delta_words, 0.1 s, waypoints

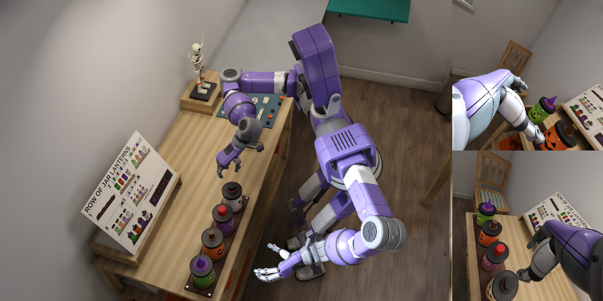R -59 1242 918, 0 100 -2, -91 -1 -43, 33, tips 15 14 124, 15 79 125, 6 44 74, -10 40 66. L 62 1336 599, -82 37 44, 47 0 88, 96, tips 15 9 124, 21 -103 125, 4 -103 125, -12 -103 121. Base. Camera 1552, -4 77 64, 100 6 0

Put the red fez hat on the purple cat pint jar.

R right 6 up 14 away 12 tipaway 1 open 1t500500500i500501500m500500500r500500499 L left 1 down 1 ccw 1t500500500i500499500m500500501r500501501 B500500500
